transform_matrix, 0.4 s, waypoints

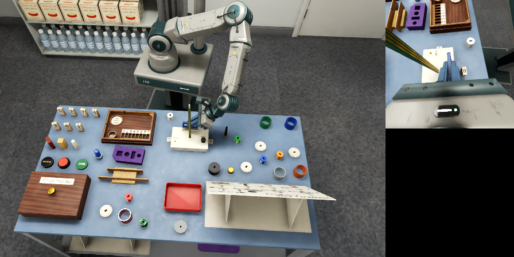R 385 216 85, 12 -67 -73, -98 -18 0, 7. Base. Camera 1119 402 1234, -52 -12 -84, -23 97 0
matrix: 0.129 -0.985 0.118 0.385 -0.717 -0.175 -0.674 0.216 0.685 0.003 -0.729 0.085; gripper: 0.007
base: 0.000 0.000 0.000

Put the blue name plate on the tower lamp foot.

matrix: 0.130 -0.984 0.118 0.385 -0.717 -0.175 -0.674 0.216 0.685 0.003 -0.729 0.076; gripper: 0.000
